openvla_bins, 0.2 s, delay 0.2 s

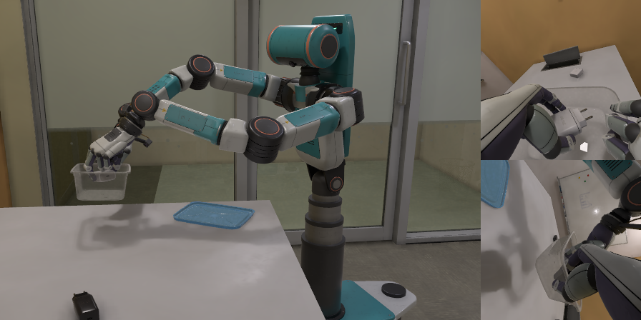R -381 34 1359, -47 85 -23, 42 -1 -91, 0, tips 16 43 122, 21 55 121, 8 52 123, -13 50 119, -28 52 107. L -372 35 1262, -20 88 42, 74 -15 66, 43, tips 15 -16 122, 24 -74 123, 6 -74 123, -8 -28 65, -16 -31 57. Camera 516, 0 -97 -25

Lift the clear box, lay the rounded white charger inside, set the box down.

128 128 128 128 128 128 0 128 128 128 128 128 128 128 129 129 128 128 128 128 128 128 128 139 130 126 128 128 77 127 133 130 128 126 128 129 125 129 128 128 128 128 128 128
